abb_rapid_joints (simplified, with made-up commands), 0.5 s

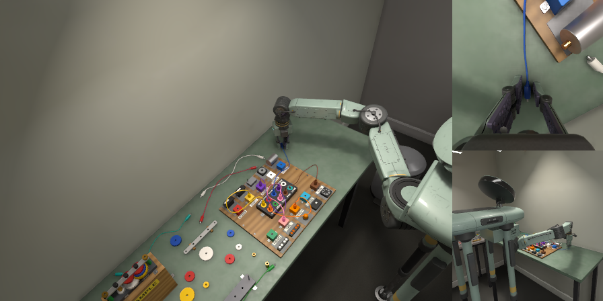R joints 52 105 -100 76 -73 85 62, 815 -149 20, 0 0 -100, 64 77 0, 21. Torso joints 583. Base. Camera 208 680 1129, 53 -42 -73, -72 -68 -14
MoveAbsJ [51.7,105.2,-99.8,75.7,-72.6,84.8,61.7], v10, fine, tool0;
g_MoveTo 20.6;
Set_torso [582.8];
Set_base [0.0,0.0,0.0];

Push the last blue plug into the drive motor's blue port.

MoveAbsJ [51.7,105.2,-99.8,75.7,-72.7,84.7,61.7], v10, fine, tool0;
g_MoveTo 9.6;
